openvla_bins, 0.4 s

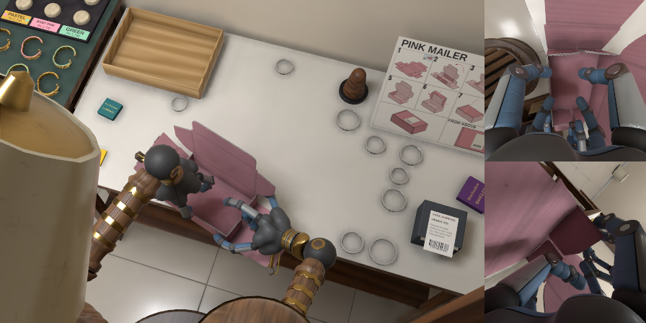R -14 149 1525, -73 -29 62, -37 -60 -71, 6, tips 0 35 121, 82 2 181, 0 60 179, -85 1 180. L -158 84 1502, 8 29 95, -21 -93 30, 76, tips 0 48 178, 49 1 180, 0 -48 179, -48 0 179. Base. Camera 2301, -1 -41 -91

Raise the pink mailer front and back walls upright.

130 126 129 129 120 111 8 128 128 128 128 128 128 128 128 128 128 128 128 73 131 99 186 134 88 100 128 128 128 127 128 127 128 128 128 128 128 128 128 128 128
